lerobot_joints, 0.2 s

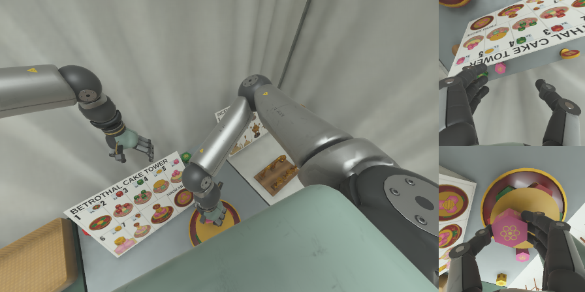R joints 87 12 -118 132 -70 -22 -15, 274 -62 144, 1 0 -100, -74 -67 -1, 52, tips 0 -38 145, 23 24 146, 0 31 147, -23 29 147. L joints 113 23 -117 97 -70 19 62, 548 126 312, 0 1 -100, 17 99 1, 84, tips 0 51 145, 23 -50 147, 0 -50 147, -23 -49 147. Torso joints 829. Base. Camera 125 -31 789, 56 -26 -79, -42 -91 0
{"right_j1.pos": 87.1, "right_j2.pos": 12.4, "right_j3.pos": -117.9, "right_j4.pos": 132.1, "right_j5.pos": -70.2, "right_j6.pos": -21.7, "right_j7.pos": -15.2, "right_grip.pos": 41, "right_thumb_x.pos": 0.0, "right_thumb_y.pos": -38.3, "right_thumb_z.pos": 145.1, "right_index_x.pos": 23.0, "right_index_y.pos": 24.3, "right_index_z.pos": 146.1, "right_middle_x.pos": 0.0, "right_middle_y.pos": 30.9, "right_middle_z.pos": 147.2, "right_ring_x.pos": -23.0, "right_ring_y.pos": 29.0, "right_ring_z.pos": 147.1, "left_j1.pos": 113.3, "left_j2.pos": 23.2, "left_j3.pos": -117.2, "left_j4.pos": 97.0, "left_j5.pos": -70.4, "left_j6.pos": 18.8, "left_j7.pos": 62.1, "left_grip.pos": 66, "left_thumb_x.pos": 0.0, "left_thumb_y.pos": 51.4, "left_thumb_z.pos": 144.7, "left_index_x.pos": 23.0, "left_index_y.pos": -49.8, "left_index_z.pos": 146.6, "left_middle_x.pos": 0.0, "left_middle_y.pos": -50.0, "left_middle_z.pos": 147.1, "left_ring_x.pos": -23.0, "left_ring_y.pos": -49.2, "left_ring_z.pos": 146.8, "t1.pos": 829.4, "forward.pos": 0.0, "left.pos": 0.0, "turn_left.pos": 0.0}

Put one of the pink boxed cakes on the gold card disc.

{"right_j1.pos": 87.1, "right_j2.pos": 12.2, "right_j3.pos": -117.9, "right_j4.pos": 132.4, "right_j5.pos": -70.3, "right_j6.pos": -21.8, "right_j7.pos": -14.8, "right_grip.pos": 29, "right_thumb_x.pos": 0.0, "right_thumb_y.pos": -29.8, "right_thumb_z.pos": 144.1, "right_index_x.pos": 23.0, "right_index_y.pos": 23.4, "right_index_z.pos": 146.0, "right_middle_x.pos": 0.0, "right_middle_y.pos": 23.4, "right_middle_z.pos": 145.8, "right_ring_x.pos": -23.0, "right_ring_y.pos": 24.2, "right_ring_z.pos": 146.3, "left_j1.pos": 113.4, "left_j2.pos": 23.4, "left_j3.pos": -117.1, "left_j4.pos": 97.5, "left_j5.pos": -70.5, "left_j6.pos": 18.6, "left_j7.pos": 62.4, "left_grip.pos": 67, "left_thumb_x.pos": 0.0, "left_thumb_y.pos": 52.0, "left_thumb_z.pos": 144.6, "left_index_x.pos": 23.0, "left_index_y.pos": -49.6, "left_index_z.pos": 146.5, "left_middle_x.pos": 0.0, "left_middle_y.pos": -49.7, "left_middle_z.pos": 147.0, "left_ring_x.pos": -23.0, "left_ring_y.pos": -49.6, "left_ring_z.pos": 146.8, "t1.pos": 829.5, "forward.pos": 0.4, "left.pos": 0.0, "turn_left.pos": 0.0}
